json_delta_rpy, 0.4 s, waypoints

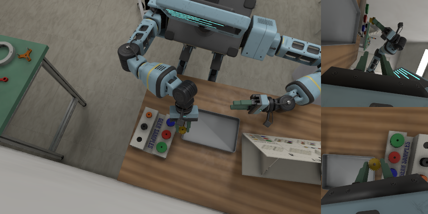R 624 45 890, 39 14 -91, 34 -94 0, 34. L 453 226 912, 34 -94 -1, 1 0 100, 36. Base. Camera 887 71 1792, -34 -16 -93, -34 94 -3

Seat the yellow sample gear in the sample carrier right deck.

{"right": {"position": {"x": 49.1, "y": -146.9, "z": -9.0}, "rotation": {"roll": -0.1, "pitch": 0.4, "yaw": -9.0}, "grip": 0.22}, "left": {"position": {"x": 0.1, "y": -0.4, "z": 0.0}, "rotation": {"roll": -0.1, "pitch": -0.1, "yaw": 0.1}}, "base": {"forward": 0.0, "left": 0.1, "turn_left": 0.0}}
